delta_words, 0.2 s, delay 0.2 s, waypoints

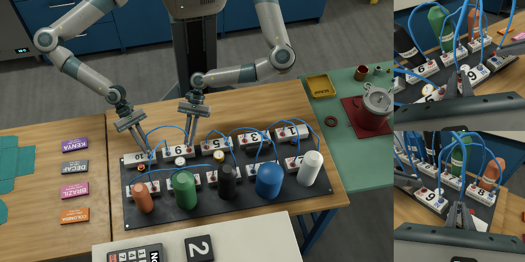R -276 1426 829, 44 63 -64, -82 0 -57, 12. L -104 1425 859, -20 63 -75, -96 0 27, 12. Base. Camera 2326, -4 84 54, 100 5 0

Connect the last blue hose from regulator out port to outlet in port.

R down 18 away 2 tipaway 0 close 12 L right 1 down 19 tipaway 0 close 11 B501500500
